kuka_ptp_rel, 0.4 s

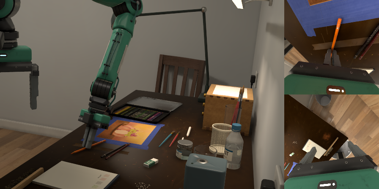R joints 58 4 -72 85 56 -101 72, 543 85 294, 0 0 -100, 0 -100 0, 110. L joints -34 69 -36 106 46 -20 148, 174 399 18, 13 -32 -94, 91 42 -1, 6. Torso joints 845. Camera 1254 17 497, -85 47 -24, 47 88 6

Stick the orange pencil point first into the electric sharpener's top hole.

R: PTP_REL {A1 0.00, A2 0.01, A3 0.01, A4 -0.07, A5 0.01, A6 0.04, A7 -0.07}
L: PTP_REL {A1 -3.68, A2 4.06, A3 5.98, A4 9.03, A5 -7.25, A6 -11.18, A7 6.92}
L: GRIP(0.2)
